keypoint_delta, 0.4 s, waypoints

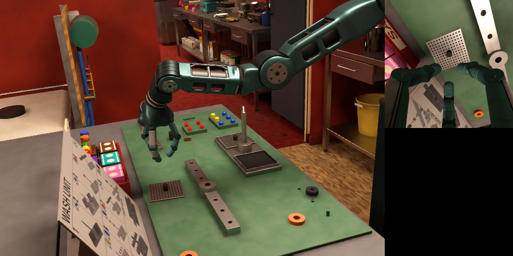R -130 473 1025, 0 100 0, 75 0 -67, 30, tips 0 -23 152, 20 12 153, -20 12 152. Base. Camera 1487, -3 37 93, 100 9 0

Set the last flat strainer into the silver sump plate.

R501585499496500504503500498t500501500i498499500m501499500 B500500500
